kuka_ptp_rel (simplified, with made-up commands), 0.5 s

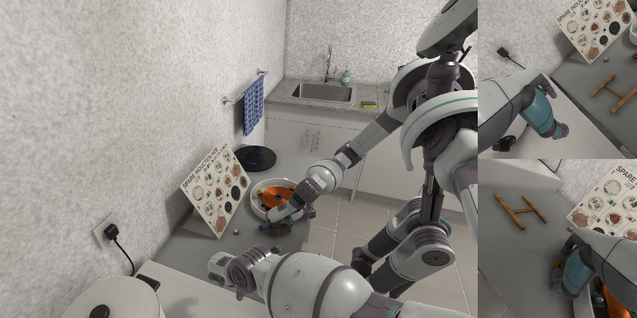R joints 34 22 -68 114 1 -78 52, 460 115 783, 0 1 -100, 94 35 0, 9, tips 25 36 133, 26 76 135, 9 54 81. L joints 28 93 -44 115 71 -27 14, 522 501 955, 1 0 -100, -95 31 -1, 50, tips 21 -10 153, 21 -106 155, 8 -54 93. Torso joints 550. Base. Camera 301 879 1702, 33 -76 -56, -93 -37 -4

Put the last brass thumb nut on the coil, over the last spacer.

R: PTP_REL {A1 0.85, A2 -0.20, A3 1.11, A4 2.85, A5 1.38, A6 -3.37, A7 -0.90}
R: GRIP(0.0)
R: SET_middle({middle_x 0.0, middle_y 2.1, middle_z -1.4})
L: GRIP(49.4)
